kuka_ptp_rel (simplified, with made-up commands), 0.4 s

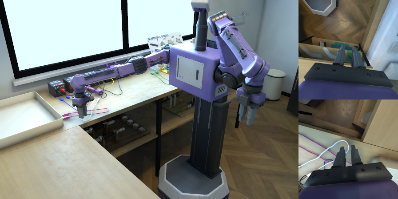R joints 93 -19 -70 55 104 -91 56, 641 -337 40, 0 0 -100, 89 46 0, 21. L joints 160 -14 -57 114 49 -81 -42, 330 486 276, 0 0 -100, 0 100 0, 24. Torso joints 683. Base. Camera 1181 923 801, -57 -69 -45, -77 64 0

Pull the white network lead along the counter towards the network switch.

R: PTP_REL {A1 -1.81, A2 0.83, A3 0.78, A4 -1.50, A5 -0.80, A6 2.33, A7 -0.35}
L: PTP_REL {A1 -0.01, A2 0.05, A3 -0.02, A4 -0.02, A5 -0.01, A6 0.02, A7 -0.03}
